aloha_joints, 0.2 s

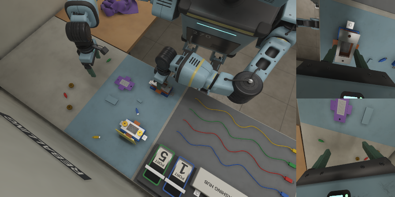R joints -31 107 64 100 98 -89 -86, 479 -456 150, 0 1 -100, 93 37 1, 100. L joints 116 -9 -93 89 -95 87 2, 380 -139 58, 0 -1 -100, 99 -11 0, 53. Torso joints 360. Base. Camera 793 -17 811, -37 -18 -91, -43 90 -1
[2.019, -0.159, -1.623, 1.556, -1.656, 1.526, 0.038, 0.48, -0.547, 1.870, 1.114, 1.748, 1.715, -1.557, -1.508, 0.91, 0.360, 0.000, 0.000, 0.000]

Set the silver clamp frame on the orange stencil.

[2.014, -0.164, -1.631, 1.551, -1.661, 1.525, 0.038, 0.39, -0.547, 1.870, 1.115, 1.748, 1.715, -1.557, -1.508, 0.91, 0.360, 0.000, 0.000, 0.000]
